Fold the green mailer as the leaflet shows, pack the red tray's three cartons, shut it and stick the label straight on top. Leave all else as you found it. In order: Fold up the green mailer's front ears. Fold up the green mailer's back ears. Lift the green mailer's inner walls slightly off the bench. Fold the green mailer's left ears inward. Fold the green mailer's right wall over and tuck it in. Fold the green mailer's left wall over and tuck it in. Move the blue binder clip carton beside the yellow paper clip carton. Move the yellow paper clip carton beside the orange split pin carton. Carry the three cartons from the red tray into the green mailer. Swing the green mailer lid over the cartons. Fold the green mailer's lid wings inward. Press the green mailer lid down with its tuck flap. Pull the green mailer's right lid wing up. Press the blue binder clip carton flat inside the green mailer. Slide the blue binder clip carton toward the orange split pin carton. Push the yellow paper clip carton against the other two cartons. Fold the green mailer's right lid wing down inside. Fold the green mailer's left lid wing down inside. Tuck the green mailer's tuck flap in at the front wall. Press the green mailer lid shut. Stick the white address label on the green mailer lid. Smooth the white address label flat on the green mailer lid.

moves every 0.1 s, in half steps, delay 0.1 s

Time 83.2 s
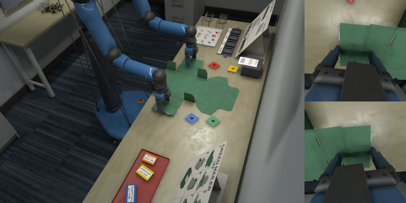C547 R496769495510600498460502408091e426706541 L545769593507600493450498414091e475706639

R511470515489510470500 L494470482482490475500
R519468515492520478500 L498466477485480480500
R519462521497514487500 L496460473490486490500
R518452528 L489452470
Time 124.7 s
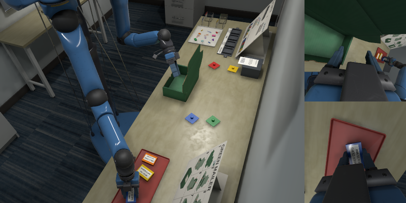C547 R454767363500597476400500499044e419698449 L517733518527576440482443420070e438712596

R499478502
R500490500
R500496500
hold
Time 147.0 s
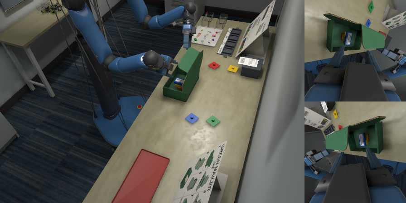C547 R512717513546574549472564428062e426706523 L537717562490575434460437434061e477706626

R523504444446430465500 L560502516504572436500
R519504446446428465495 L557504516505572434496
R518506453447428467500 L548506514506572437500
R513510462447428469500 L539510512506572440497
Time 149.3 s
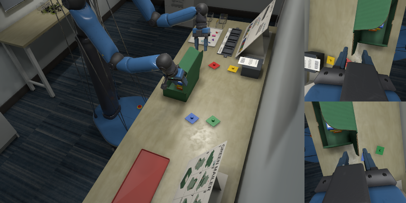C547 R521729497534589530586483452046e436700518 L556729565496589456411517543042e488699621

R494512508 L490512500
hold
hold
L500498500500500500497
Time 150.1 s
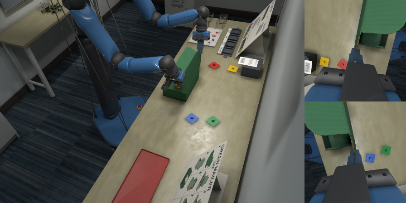C547 R521731498532589531585487449003e434701520 L554731565494590456409513540002e485701621

R475506521503554487500 L468504510485444496500
R474508525507570485500 L462506508484428497500
R474508531511578483500 L459508502482422500500
R479510535513582482500 L460510495479420501500
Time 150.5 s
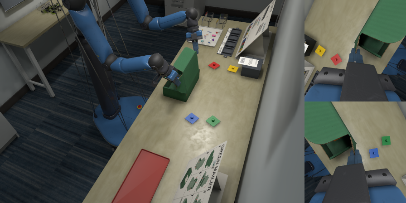C547 R516732502549585518559482422003e422708528 L549732567515586451402518501002e471708627

R486510535514582483500 L463510488477418502500
R492508535516580484500 L466510485477418502500
R499508533516578484500 L470508480476422504500
R502508533515572482500 L474508478476428504500
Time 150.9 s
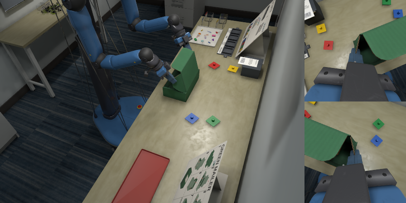C547 R512735510562577487492489401003e402713541 L540735565548577459426511434002e449713635

R503508528514562480500 L478508479477438499500
R501510524509550479500 L482510485478452495500
R493514518502532476500 L482516493480470486500
R487520513495514472500 L480522502482486478500
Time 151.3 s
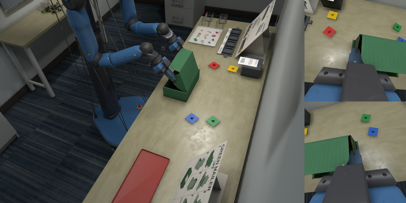C547 R512736515562571467452501412003e398713542 L536736561564571470458499409002e446713637

R483526512487504469500 L480526509481494469500
R481528510483500465500 L480530512481498466500
R482530509484500466500 L484530510483500468500
R486528507486500470519 L488530505485500472500
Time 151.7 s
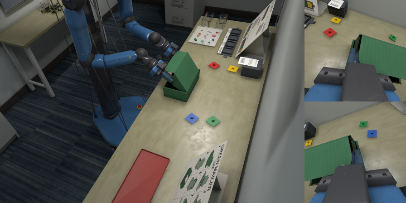C547 R509742518577547457448506415003e383712542 L531742563581547465464494407002e437712649

R492524504488500477500 L492526504488500477500
R496516502493500484500 L495518503493500484500
R499506502496500492500 L497508500
L500502500498500499500
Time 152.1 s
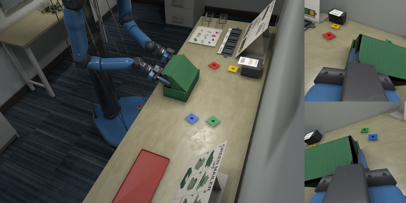C547 R507747519583531454449508414022e380711542 L529747563587531462462493408002e436712652

hold
R500500500 L500500500
R500500500
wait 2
R469488506
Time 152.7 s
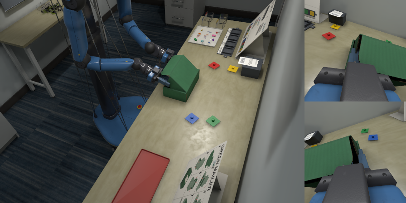C547 R507747519583531454449508414022e380711542 L529747563587531462462493408002e436712652

R440476507
R438470487499498502500
R453462466497496503513
R480436481494490511500
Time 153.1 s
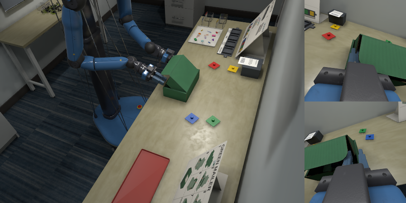C547 R496742517583532454450506414022e367708542 L529747563587531462462493408002e436712652

R504412511490484515523
R517400530486478520500
R525392539486474523513
R530388548484470526500
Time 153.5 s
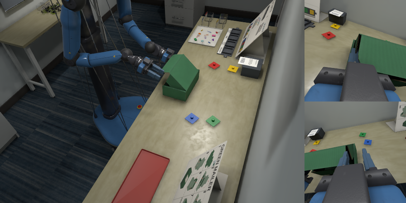C547 R496723518583540461461493408050e369709543 L529747564587531461462489408005e435711652

R533394554483464530514 L496502492508500496497
R535410558481456536500 L499498492509500495500
R537430559480452540513 L501496493511500493494
R536462553477450543500 L499494492
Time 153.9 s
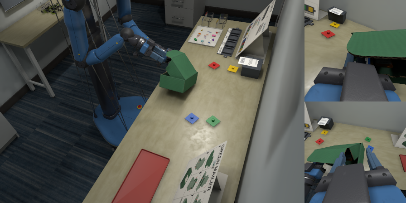C547 R501701528579556476491471405073e392713543 L529748564586532460462487408016e435711653

R536494548477450543510
R534528541477452543500
R532558537477452543500
R531582528474456544500
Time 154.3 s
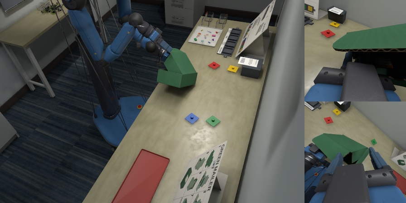C547 R508702537563577490538459417086e414711543 L529747563586531459461488409005e436712652

R529590521473456542500 L500502500507498498500
R529584519473456542500 L502502501503498500497
R526570519474458541500
R518554515483470530500
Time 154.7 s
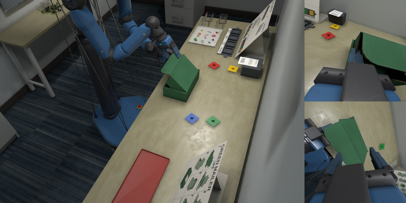C547 R514721542538592490575463445086e426708545 L529747563587531462462492408003e436712652

R511540509492484519500 L500500500500500500519
R505524504495494512500
R503512503498498506500
hold
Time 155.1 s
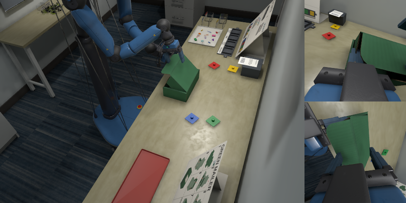C547 R517728544526596487586471457086e430706546 L529747563587531462462493408002e436712652

hold
R500500500
hold
hold
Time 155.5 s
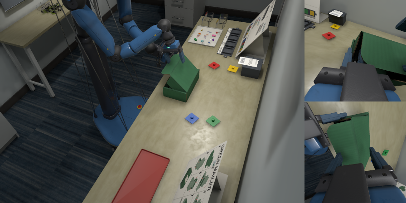C547 R517729544526596487586471457086e430706546 L529747563587531462462493408022e436712652

hold
R500500500502500501500 L478488523
R500502500 L460478548
L484476567506500499500
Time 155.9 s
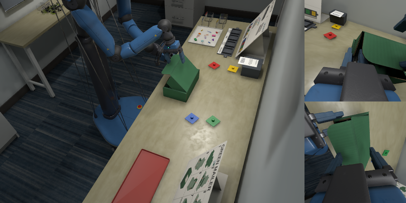C547 R517729544525596488586472457086e430706546 L526745567587531462462492408022e435711654

R499500502502500501500 L518476575511502499508
R500502500 L541478560523502498500
L555478538534502500515
R503502497500500503500 L561476517540506502500
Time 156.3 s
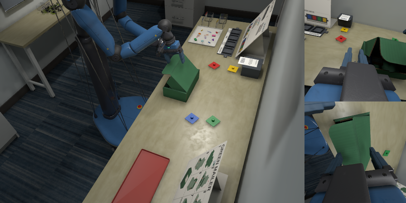C547 R517729545524596488586473457086e430706545 L530740581587536465461505408023e426709660

L560472500541512503515
L559468476545522506500
R502500501500500500500 L558464455548530508506
R502502501502500501500 L556464429548540508500
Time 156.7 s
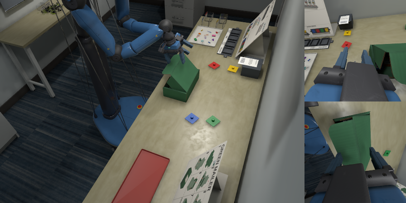C547 R517729544523597488586474457086e431706545 L545733577579552468447534423050e437712645

R501502498502500501497 L551472404545550509507
R501504498 L544488394542558509500
R500506500500500503500 L535502392540560508500
R499512502 L529522399538562508500
